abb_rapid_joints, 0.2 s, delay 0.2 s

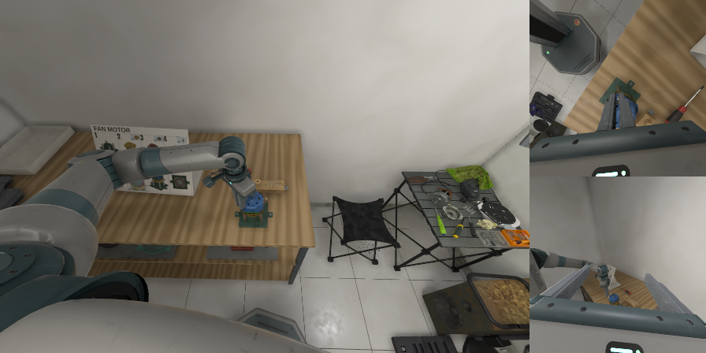R joints 21 39 36 125 -60 88 -4, 442 -312 1435, 35 93 -7, 89 -36 -27, 128. L joints 52 45 -71 119 63 -94 39, 484 216 999, 0 0 -100, 50 86 0, 8. Torso joints 924. Base. Head 16 51. Camera 129 20 1643, 61 18 -77, 28 -96 0
T_ROB_R: MoveAbsJ [21.1,38.5,35.9,125.2,-60.0,87.6,-3.8], vmax, fine, tool0;
T_ROB_R: g_MoveTo 128.0;
T_ROB_L: MoveAbsJ [52.3,44.9,-71.4,119.4,62.9,-94.4,38.9], vmax, fine, tool0;
T_ROB_L: g_MoveTo 7.9;
Set_torso [923.5];
Set_base [0.0,0.0,0.0];
Set_head [16.2,50.6];

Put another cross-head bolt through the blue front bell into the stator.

T_ROB_L: MoveAbsJ [52.0,44.9,-71.5,119.2,62.5,-94.1,38.8], vmax, fine, tool0;
T_ROB_L: g_MoveTo 0.0;
Set_head [16.4,50.6];
